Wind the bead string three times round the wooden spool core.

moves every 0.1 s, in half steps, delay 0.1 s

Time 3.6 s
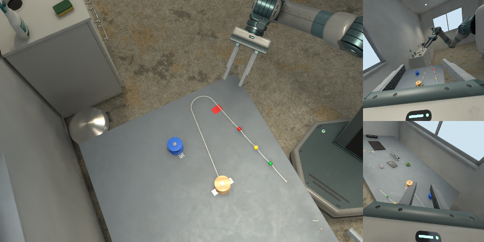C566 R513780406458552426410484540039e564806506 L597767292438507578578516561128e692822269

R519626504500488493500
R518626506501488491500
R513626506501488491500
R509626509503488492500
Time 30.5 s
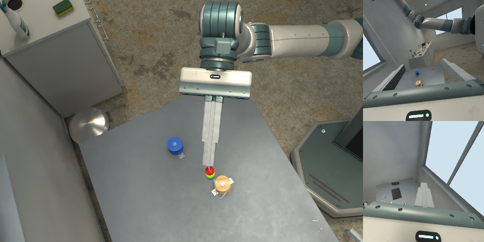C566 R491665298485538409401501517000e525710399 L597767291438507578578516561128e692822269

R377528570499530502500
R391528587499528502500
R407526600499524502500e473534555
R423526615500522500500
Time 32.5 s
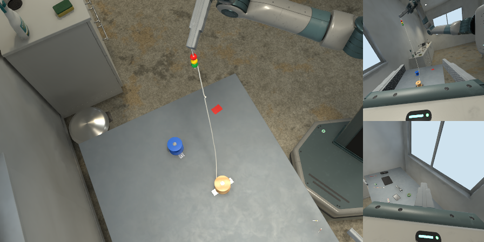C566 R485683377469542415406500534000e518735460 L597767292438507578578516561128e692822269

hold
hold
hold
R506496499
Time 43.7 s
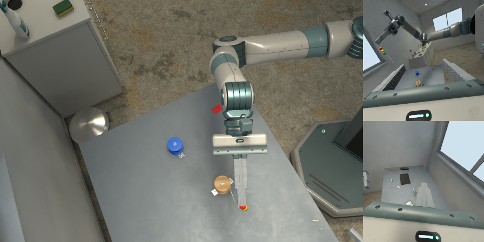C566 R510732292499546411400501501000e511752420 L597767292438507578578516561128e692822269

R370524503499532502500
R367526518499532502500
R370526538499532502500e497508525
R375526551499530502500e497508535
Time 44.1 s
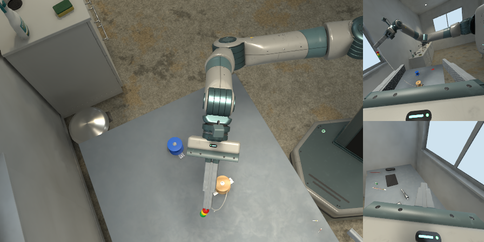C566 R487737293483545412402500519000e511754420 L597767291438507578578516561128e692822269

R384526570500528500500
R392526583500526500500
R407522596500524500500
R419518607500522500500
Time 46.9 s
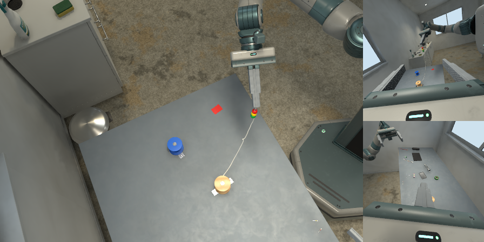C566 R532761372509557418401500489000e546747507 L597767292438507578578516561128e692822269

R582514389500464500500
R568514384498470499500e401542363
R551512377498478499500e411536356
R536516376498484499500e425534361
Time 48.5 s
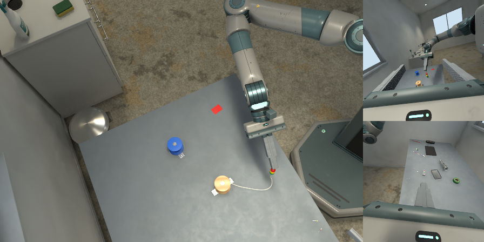C566 R546816342521557421403500474000e524768478 L597767292438507578578516561128e692822269

R467594587502510501500
R463588589502508501500
R463578584502508501500
R463568577502506501500
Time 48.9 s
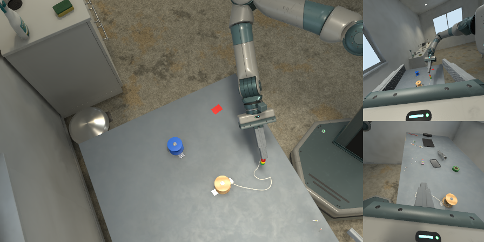C566 R540833357517558420402500479000e530763489 L597767292438507578578516561128e692822269

R466560569500506500500
R466552564500506500500
R469548561502506501500
R468544558502506501500
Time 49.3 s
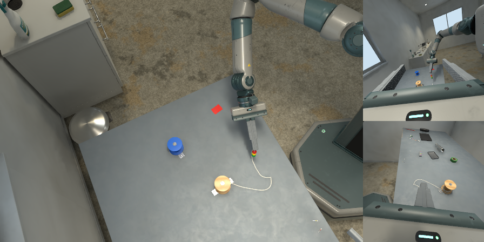C566 R533844369514558420401501483000e533759494 L597767292438507578578516561128e692822269

R467548560502506501500
R463548562
R461552565500506500500
R455560574500506500500
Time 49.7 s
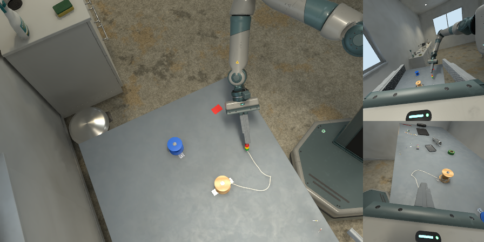C566 R527852380512558420401501486000e535757496 L597767292438507578578516561128e692822269

R450568580502508501500
R450570577500508503500
R457564568500508503500
R468554548
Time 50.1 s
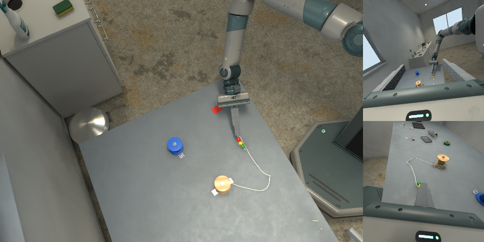C566 R518864393508558419400500491000e535759497 L597767292438507578578516561128e692822269

R478540534502504501500
R489524519
hold
hold
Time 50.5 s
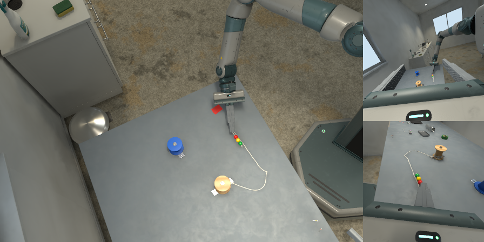C566 R514871399506559419400500493000e534762495 L597767292438507578578516561128e692822269

hold
hold
hold
hold
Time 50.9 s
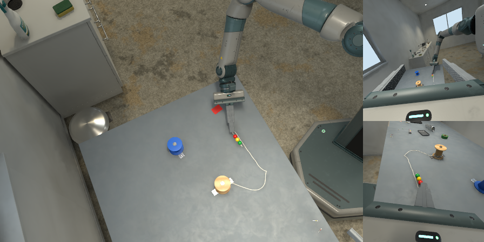C566 R514871399506559419400500493000e534762495 L597767292438507578578516561128e692822269

R502496497
hold
hold
hold
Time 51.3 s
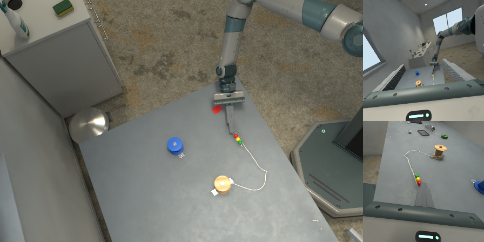C566 R514871398506559420400500493000e534762495 L597767292438507578578516561128e692822269

R503498502498500499500
hold
hold
R503498500
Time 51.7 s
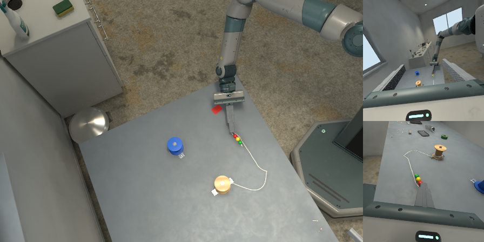C566 R514871399506559419400501493000e534762495 L597767292438507578578516561128e692822269

R503498500500500500536
hold
hold
hold
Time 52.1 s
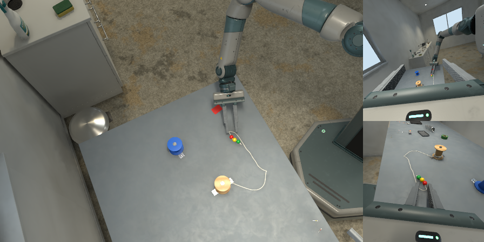C566 R514871399506559419400501493036e534762495 L597767292438507578578516561128e692822269

R502488501
R503468502
R503438507499500502519
R501404516
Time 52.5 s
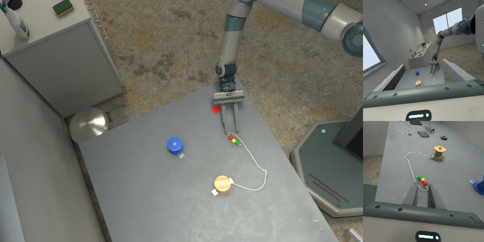C566 R514868399506558419400501493050e535761496 L597767292438507578578516561128e692822269

R501384526500500500521
R500386532
R502404531500500500504
R501426526
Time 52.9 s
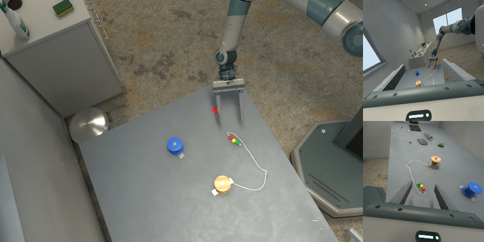C566 R513850403506559419400500493081e541748503 L597767292438507578578516561128e692822269

R502448518
R500470510
hold
hold
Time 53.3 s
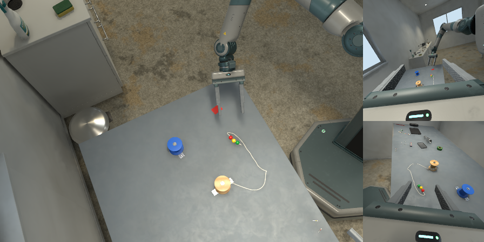C566 R513841406505559419400500493080e545739506 L597767292438507578578516561128e692822269

hold
hold
hold
hold
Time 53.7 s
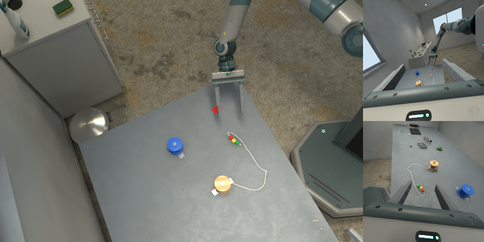C566 R513841406506558419400500493080e545739506 L597767292438507578578516561128e692822269

hold
hold
hold
hold
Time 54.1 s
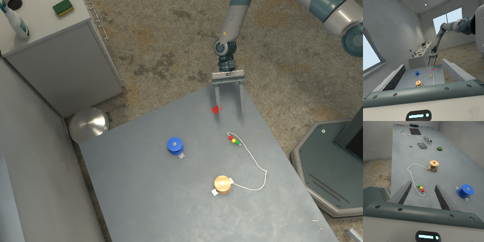C566 R513841406506558419400500493080e545739506 L597767292438507578578516561128e692822269

done
